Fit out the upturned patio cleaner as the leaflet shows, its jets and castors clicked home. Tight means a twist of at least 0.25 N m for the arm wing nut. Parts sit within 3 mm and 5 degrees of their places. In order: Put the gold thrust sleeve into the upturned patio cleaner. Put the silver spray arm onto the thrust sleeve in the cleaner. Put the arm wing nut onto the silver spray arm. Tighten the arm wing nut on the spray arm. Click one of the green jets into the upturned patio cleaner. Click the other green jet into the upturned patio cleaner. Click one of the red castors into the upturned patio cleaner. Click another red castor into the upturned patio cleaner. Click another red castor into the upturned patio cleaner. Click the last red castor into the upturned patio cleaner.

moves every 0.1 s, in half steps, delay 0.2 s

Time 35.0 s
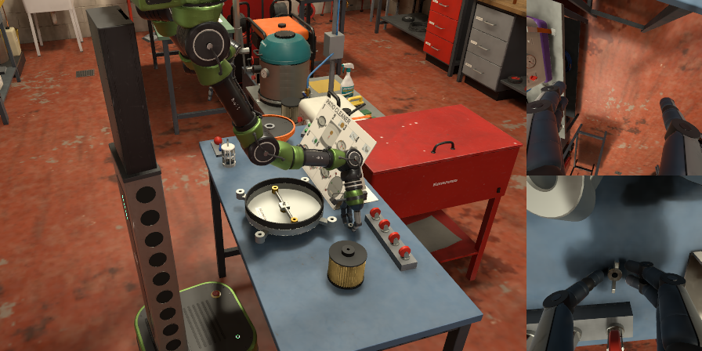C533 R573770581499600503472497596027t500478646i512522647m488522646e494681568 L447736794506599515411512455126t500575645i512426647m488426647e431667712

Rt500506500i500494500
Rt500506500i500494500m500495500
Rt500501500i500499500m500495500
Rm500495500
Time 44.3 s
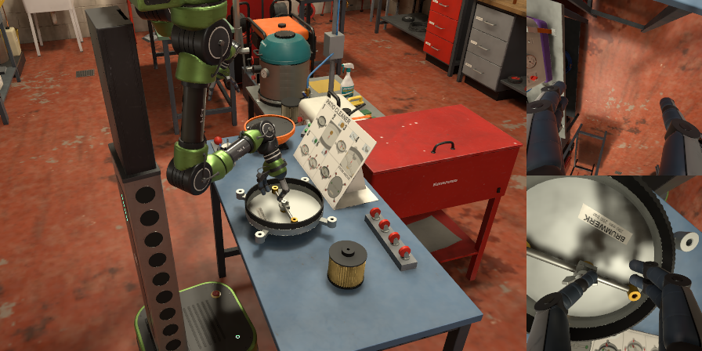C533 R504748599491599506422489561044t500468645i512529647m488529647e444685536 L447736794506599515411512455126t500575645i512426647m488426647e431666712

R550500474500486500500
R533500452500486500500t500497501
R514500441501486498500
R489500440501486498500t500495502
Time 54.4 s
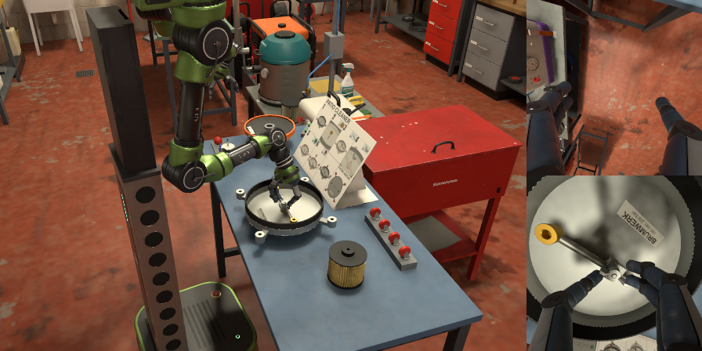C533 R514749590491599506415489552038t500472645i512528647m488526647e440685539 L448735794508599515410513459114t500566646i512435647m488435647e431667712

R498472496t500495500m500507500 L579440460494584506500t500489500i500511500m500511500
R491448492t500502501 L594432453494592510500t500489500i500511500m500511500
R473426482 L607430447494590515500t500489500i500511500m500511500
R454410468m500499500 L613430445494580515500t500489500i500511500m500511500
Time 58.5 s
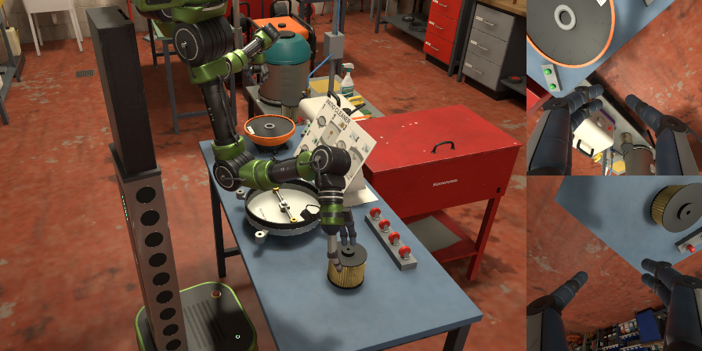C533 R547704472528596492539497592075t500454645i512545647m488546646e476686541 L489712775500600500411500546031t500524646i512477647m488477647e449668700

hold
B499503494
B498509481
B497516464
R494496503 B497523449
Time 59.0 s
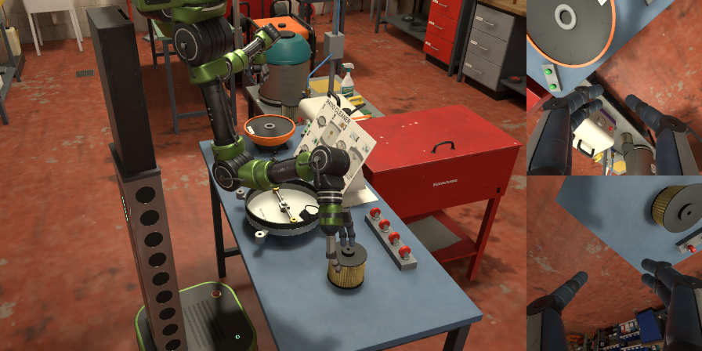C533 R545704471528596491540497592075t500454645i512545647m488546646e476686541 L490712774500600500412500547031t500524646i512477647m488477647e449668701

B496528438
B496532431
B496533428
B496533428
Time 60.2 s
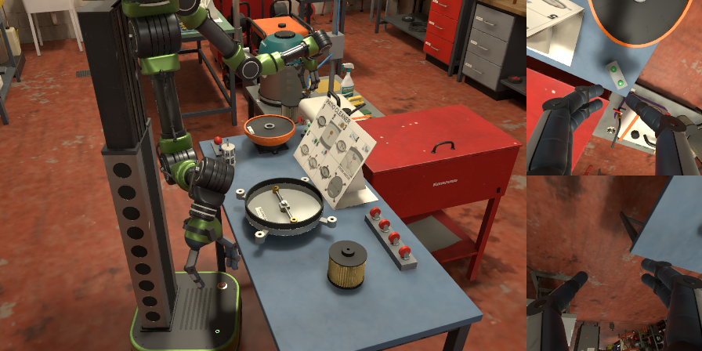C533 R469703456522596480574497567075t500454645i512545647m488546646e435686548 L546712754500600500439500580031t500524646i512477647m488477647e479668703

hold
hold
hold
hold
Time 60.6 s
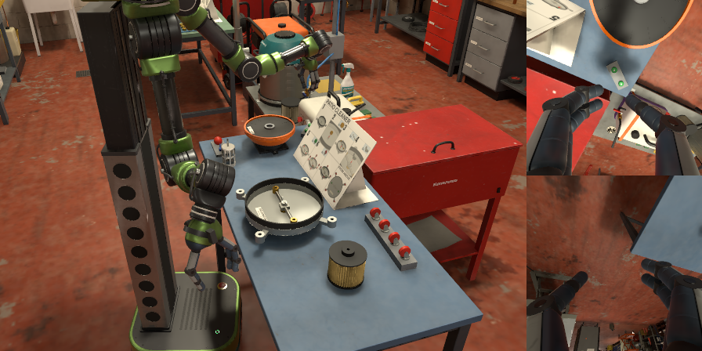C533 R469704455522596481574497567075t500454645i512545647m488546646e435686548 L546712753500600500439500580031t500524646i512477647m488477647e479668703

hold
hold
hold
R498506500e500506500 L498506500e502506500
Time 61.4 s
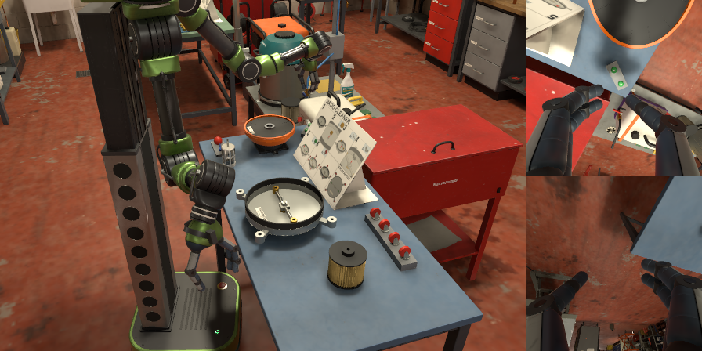C533 R469705455522596480574497567075t500454645i512545647m488546646e435687548 L546714753500600500439500579031t500524646i512477647m488477647e479669703

R498568500e500558504 L498566500e500556500
R498562500e500556502 L498560500e502556500
R496556500e500556500 L498554500e502554500
R496554500e500556500 L498554502e502554500
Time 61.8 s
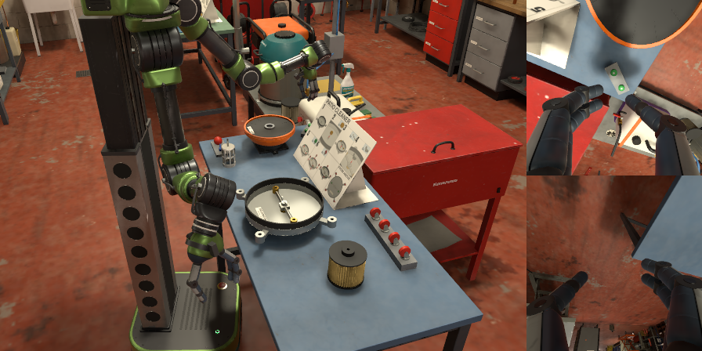C533 R469715455522596480574497567075t500454645i512545647m488546646e435695548 L546724753500600500439500579031t500524646i512477647m488477647e479677703

R496554500e500556498 L498554502e502554500
R498554500e502556498 L498554502e502554500
R498552500e502556498 L498552500e502556500
R498544500e502556496 L498544500e502556500
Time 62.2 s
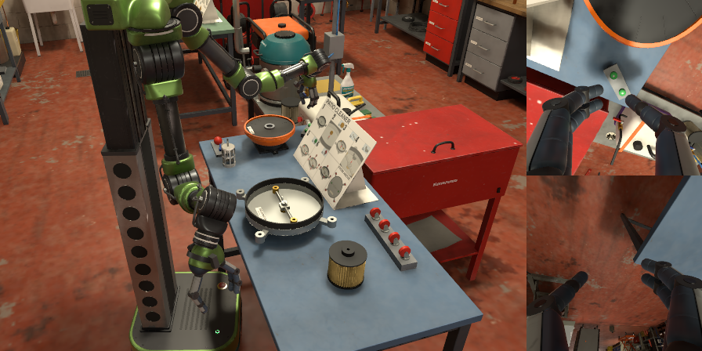C533 R469724455522596480574497567075t500454645i512545647m488546646e435704549 L546733753500600500439500579031t500524646i512477647m488477647e479686703

R498532502e503544494 L498530500e502544500
hold
hold
R498500500
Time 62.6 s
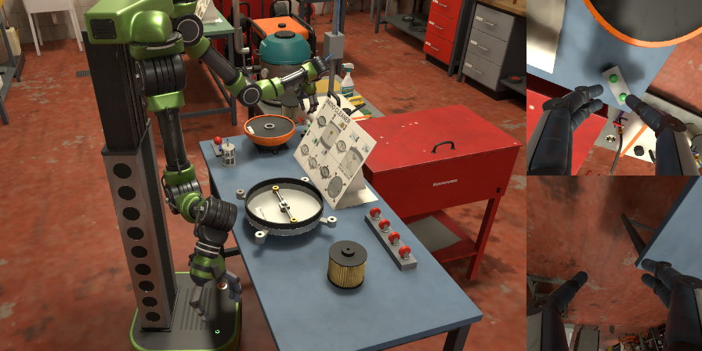C533 R469731455522596480574497567075t500454645i512545647m488546646e435713548 L546740753500600500439500579031t500524646i512477647m488477647e479695703

hold
hold
L498498500496504498500
L498500500493508493500
L498522500492516495500
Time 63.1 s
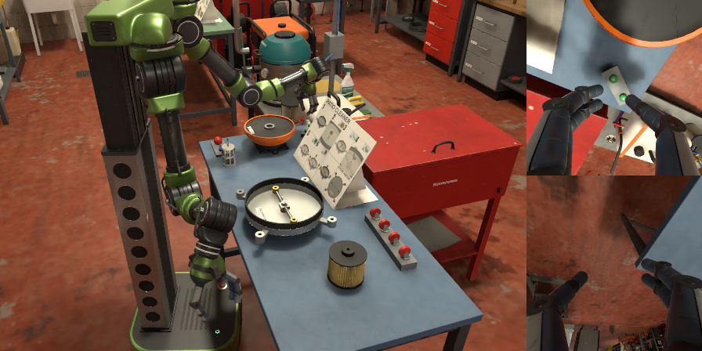C533 R469732455522596480574497567075t500454645i512545647m488546646e435714548 L546740753500600500439500580031t500524646i512477647m488477647e479696703

L498546498494522497500
L498564498496524500500
L500568498498522500500
L500560498500516498500
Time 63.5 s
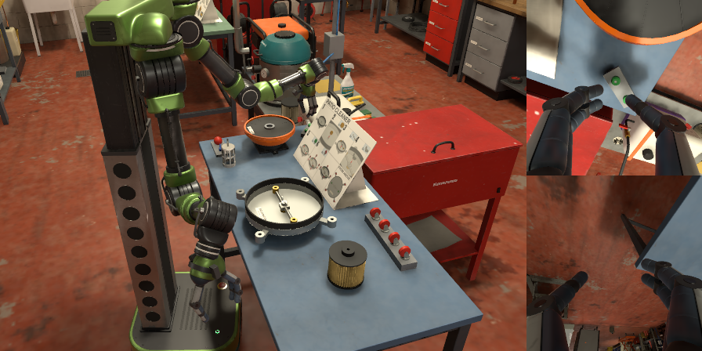C533 R469732455522596480574497567075t500454645i512545647m488546646e435714548 L546744753502600496446504584031t500524646i512477647m488477647e477697703

L498548498500510498500
L498528498
L498514500
hold
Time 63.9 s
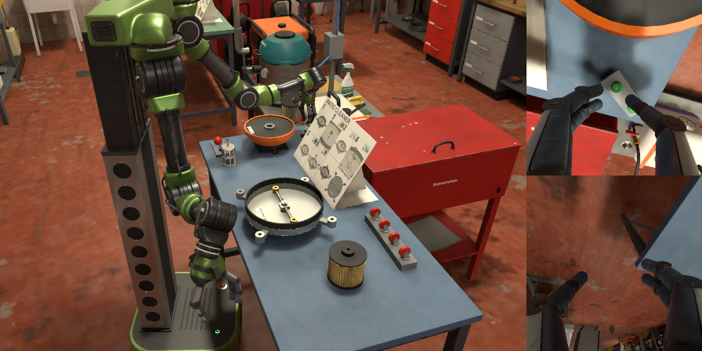C533 R469732455522596480574497567075t500454645i512545647m488546646e435714548 L546753753502600495454505589031t500524646i512477647m488477647e476699702

hold
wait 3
L500510502500510500500
L502522504500520500500
L501538506500528500500
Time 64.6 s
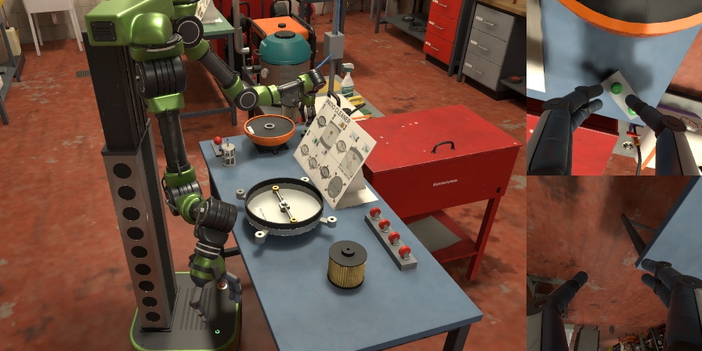C533 R469732455522596480574497567075t500454645i512545647m488546646e435714548 L547755753502600496454505589031t500524646i512477647m488477647e475699702

L501546508500528500500
L501546506500522500500
L500540504
L500526502
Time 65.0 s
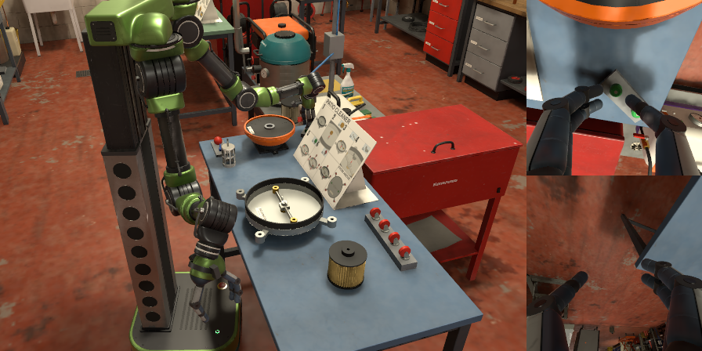C533 R469732455522596480574497567075t500454645i512545647m488546646e435714548 L547759754501600495466505594031t500524646i512477647m488477647e475699702

hold
hold
hold
hold
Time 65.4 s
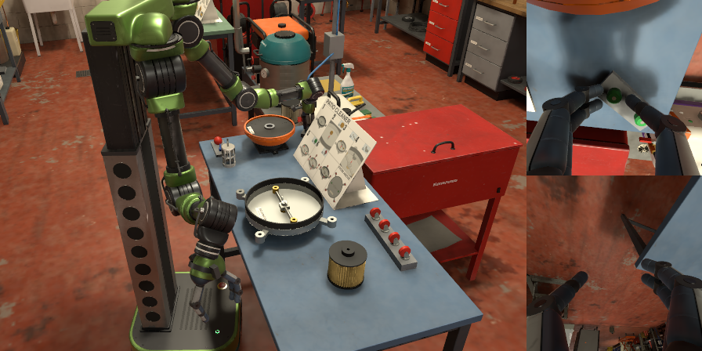C533 R469732455522596480574497567075t500454645i512545647m488546646e435714548 L547765754501600495471505596031t500524646i512477647m488477647e475699702

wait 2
L498500500t500494500i500506500m500506500
L498502500
L498502500500500498500t500494500
Lt500494500i500506500m500506500
L498504500t500495500i500506500m500506500
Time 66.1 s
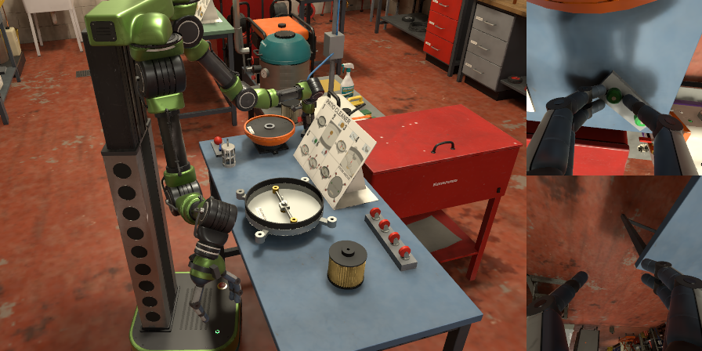C533 R469732455522596480574497567075t500454645i512545647m488546646e435714548 L547765754501600495471505596021t500520646i512481647m488481647e475699702

Lt500494500i500506500m500506500
Lt500500499i500501500m500506500
Lt500498499i500503499m500501499
Lt500492497i500508497m500505498
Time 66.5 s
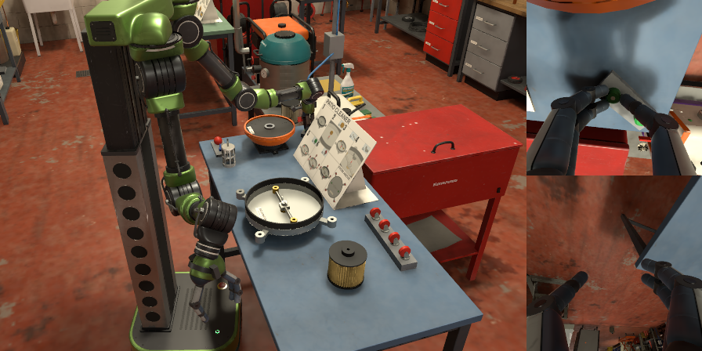C533 R469732455522596480574497567075t500454645i512545647m488546646e435714548 L547765754502600496471505596014t500516646i512484648m488487647e474699702

Lt500486495i500512496m500508496
Lt500483493i500514494m500511495
hold
Lm500510496
Li500514495
L496490498
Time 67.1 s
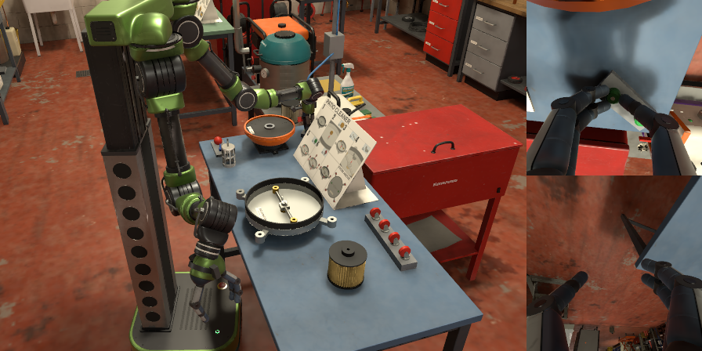C533 R469732455522596480574497567075t500454645i512545647m488546646e435714548 L548765754502600496471505596011t500515645i512485647m488489646e474699702

L496470498
L495442492500504500500
L494414481500510500500t500488495i500513495m500508497
L486398457500524500500
L478390428500540500500t500486495i500515495m500509497
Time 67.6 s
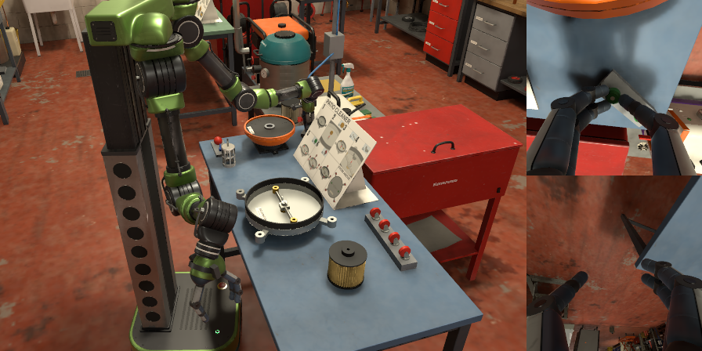C533 R469732455522596480574497567075t500454645i512545647m488546646e435714548 L547762754502600495471505596011t500515645i512484647m488488646e474700702

L469394397500556500500t500485494i500515494
L461404374500566500500m500510496
L456418360500570500500t500486494
L453430351500572502500
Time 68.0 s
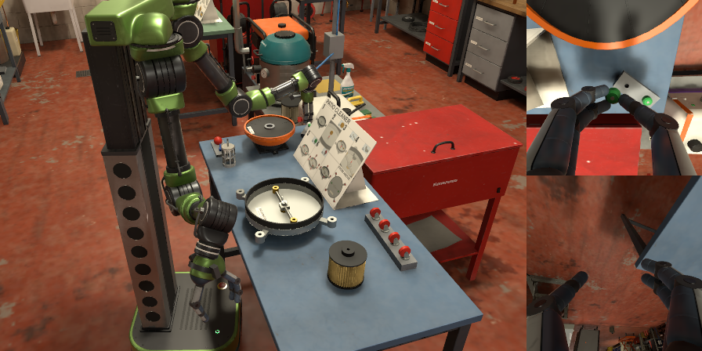C533 R469732455522596480574497567075t500454645i512545647m488546646e435714548 L545745745501600496489505599011t500514645i512484647m488488646e468705696

L453442345498570502500
L453452343498568502500
L453460341498566500500
L452466339498562500500
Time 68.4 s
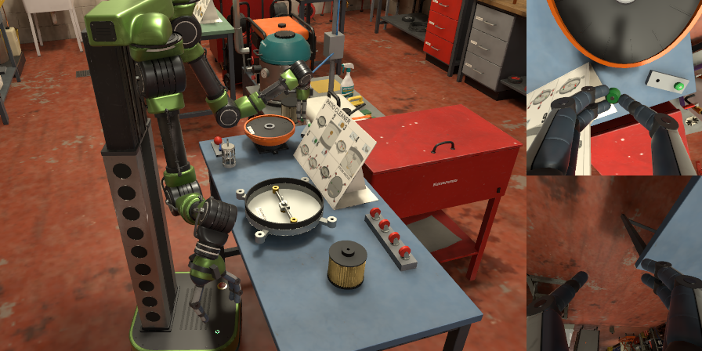C533 R469732455522596480574497567075t500454645i512545647m488546646e435714548 L538733722500600496527504596011t500514645i512484647m488488646e457711687

L450472337498558500500
L450476337498554500500
L452482337498550500500
L452486335498546502500
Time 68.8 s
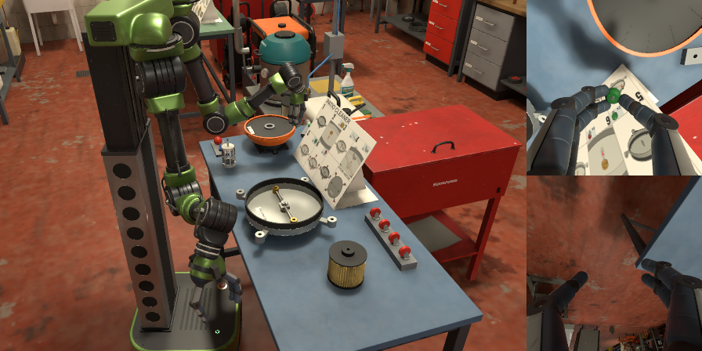C533 R469732455522596480574497567075t500454645i512545647m488546646e435714548 L531727696498600497558504582011t500514645i512484647m488488646e447714680

L450492335498540502500
L450496335498536502500
L450502337498530500500
L452508337496526500500
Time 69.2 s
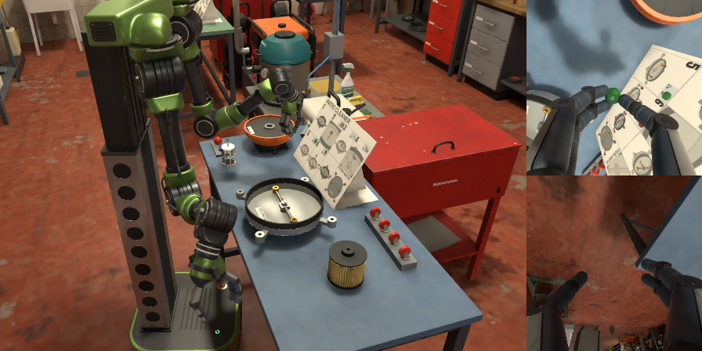C533 R469732455522596480574497567075t500454645i512545647m488546646e435714548 L523725670498600497577504564011t500514645i512484647m488488646e441715675

L452516339496522500500
L453522345496518500500
L458528358498514500500
L463536374
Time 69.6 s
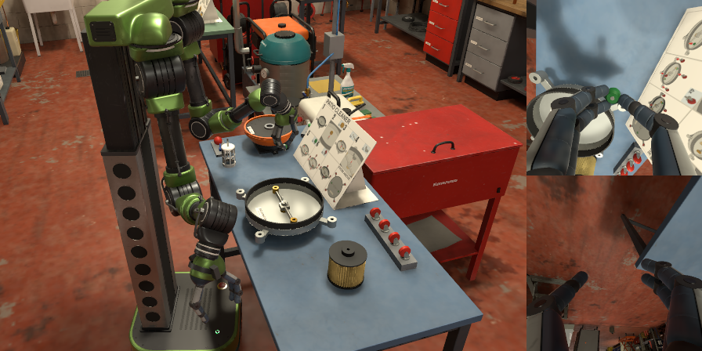C533 R469732455522596480574497567075t500454645i512545647m488546646e435714548 L516725644497600497586504551011t500514645i512484647m488488646e438715671

L469542397498506502500
L473548419
L481548444
L487544465
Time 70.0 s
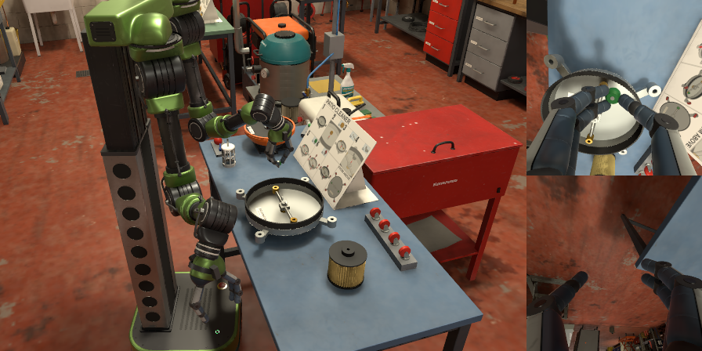C533 R469732455522596480574497567075t500454645i512545647m488546646e435714548 L510731623497600498589504546011t500514645i512484647m488488646e439715667

L491534483
L495520494
hold
Lt500486495i500516493
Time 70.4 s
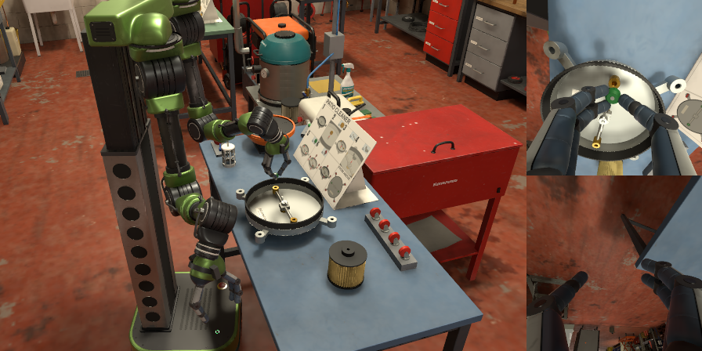C533 R469732455522596480574497567075t500454645i512545647m488546646e435714548 L508738616496600497589505545011t500514645i512484647m488488646e438715666

hold
hold
hold
hold
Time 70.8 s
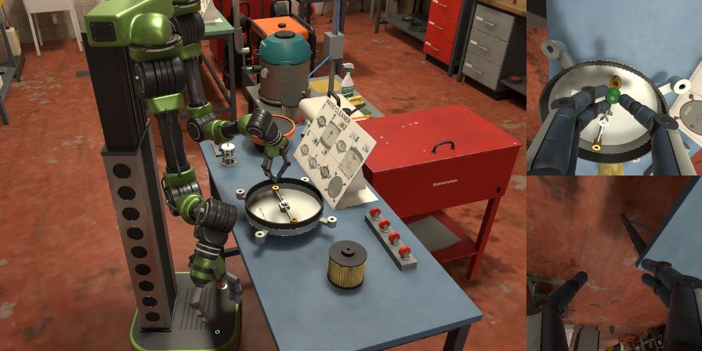C533 R469732455522596481574497567075t500454645i512545647m488546646e435714548 L508739615496600497589505545011t500515645i512484647m488489646e437715666

hold
hold
hold
L500498504
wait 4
L498510502
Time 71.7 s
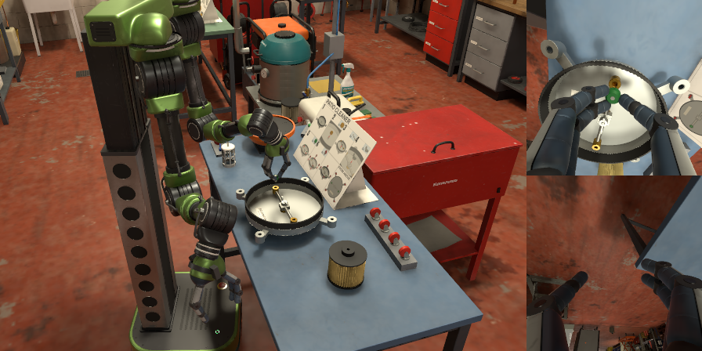C533 R469732455522596480574497567075t500454645i512545647m488546646e435714548 L508739616496600497589505545011t500515645i512485647m488489646e438715666

L500524502
L500534504
L500538504498500502500
L500534504
L498528502
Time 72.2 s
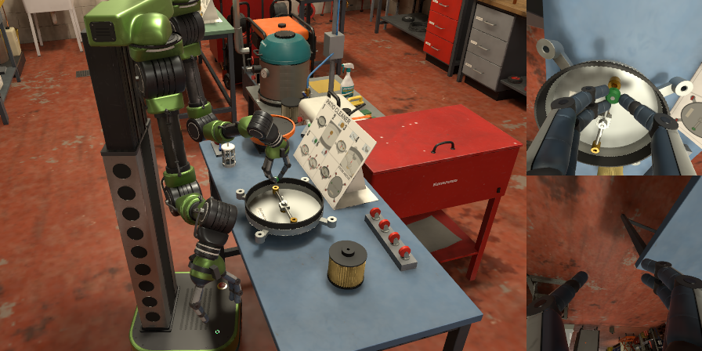C533 R469732455522596481574497567075t500454645i512545647m488546646e435714548 L508742616496600497589505545011t500515645i512485647m488489646e437715667

L498518502
hold
hold
hold
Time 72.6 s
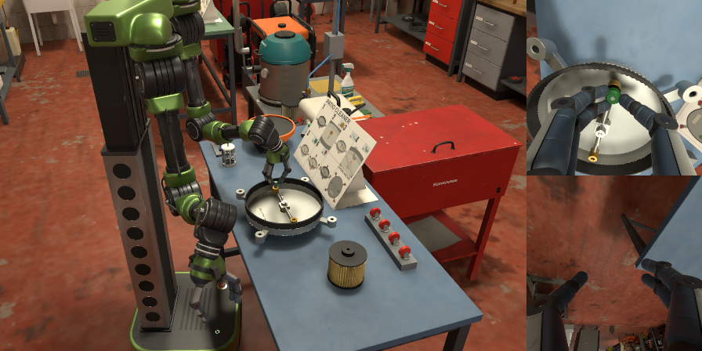C533 R469732455522596480574497567075t500454645i512545647m488546646e435714548 L508747616495600496589506545011t500515645i512484647m488489646e436715668

hold
L498500502t500484493i500517493
L498504502m500510496
L498508502
L500510502
